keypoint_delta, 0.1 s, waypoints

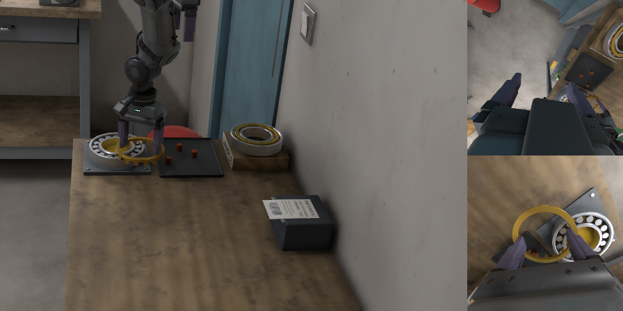R -153 791 1460, 0 100 0, -96 0 29, 81. L -88 603 1820, 0 100 0, 43 0 -90, 94. Base. Camera 1726, 5 48 88, 99 -10 0

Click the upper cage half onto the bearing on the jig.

R482499518503500497497499506 L500500500 B501499500
